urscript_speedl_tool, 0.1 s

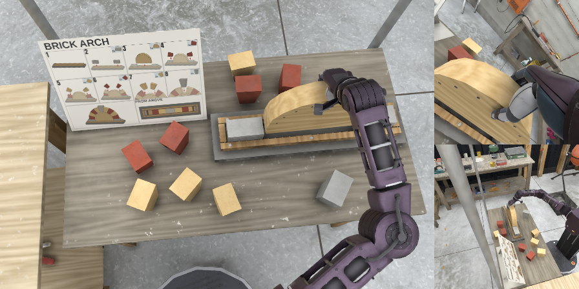R 268 854 418, 5 100 0, -12 1 99, 49, tips 13 9 105, 18 70 105, 3 70 106, -11 70 102, -23 70 92. Base. Camera 1873, 0 95 32, 100 0 0

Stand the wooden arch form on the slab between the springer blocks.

speedl(in_tool([-0.002, -0.007, 0.048, 0.01, 0.11, 0.00]), a=5)
rq_move(148)
set_thumb([0.000, 0.000, 0.000])
set_index([0.000, 0.000, 0.000])
set_middle([0.000, 0.000, 0.000])
set_ring([0.000, 0.000, 0.000])
set_little([0.000, 0.000, 0.000])
set_base([0.000, 0.000, 0.00])
